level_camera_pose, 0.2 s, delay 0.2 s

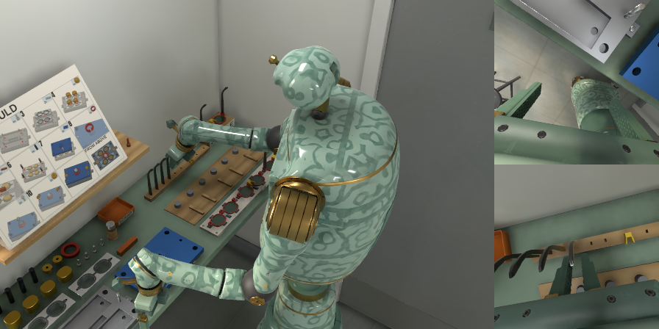R -238 1395 1580, -35 91 23, 56 0 83, 17. L -239 1411 968, 0 100 0, 26 0 97, 110. Base. Camera 2321, 1 66 75, 100 -1 0
R441849645465591523556500583017 L440853492500600500526500597110 B500500500

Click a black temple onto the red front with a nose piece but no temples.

R435850649
